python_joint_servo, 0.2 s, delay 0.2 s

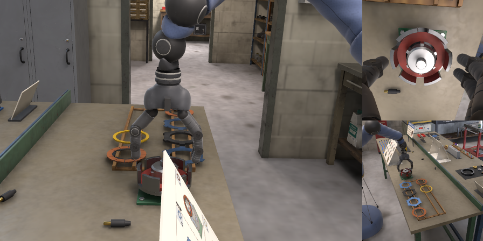R joints -35 137 34 126 -59 23 -21, 618 -326 109, 0 0 -100, -100 -1 0, 125, tips 0 -75 177, 15 73 178, -15 73 178. Torso joints 576. Base. Camera 611 562 489, -3 -95 -32, -100 2 4
arm.servo_j([-0.608, 2.383, 0.592, 2.191, -1.032, 0.398, -0.370])
arm.gripper.move(0.125)
arm.move_thumb(0.000, -0.075, 0.177)
arm.move_index(0.015, 0.073, 0.178)
arm.move_middle(-0.015, 0.073, 0.178)
torso.move(0.576)
base.move(0.000, 0.000, 0.000)

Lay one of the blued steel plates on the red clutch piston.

arm.servo_j([-0.510, 2.267, 0.490, 2.185, -1.105, 0.397, -0.524])
arm.gripper.move(0.126)
torso.move(0.577)
